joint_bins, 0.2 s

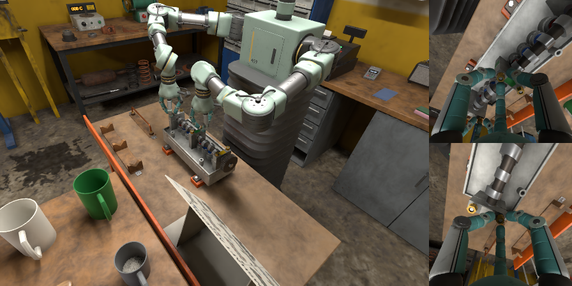R joints 98 41 -114 114 -116 83 -127, 445 -197 181, 0 0 -100, 100 -8 0, 23, tips 0 -20 147, 17 10 146, -17 10 146. L joints 77 10 -87 109 -141 116 129, 391 -32 179, 0 0 -100, 35 94 0, 23, tips 0 20 147, 17 -9 147, -17 -9 147. Torso joints 499. Base. Camera 885 609 780, -50 -57 -65, -77 63 5

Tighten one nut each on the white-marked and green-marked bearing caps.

128 128 128 128 128 128 127 42 128 128 128 128 128 128 128 128 128 128 128 128 128 128 128 129 41 128 128 128 128 128 128 128 128 128 128 128 128 128
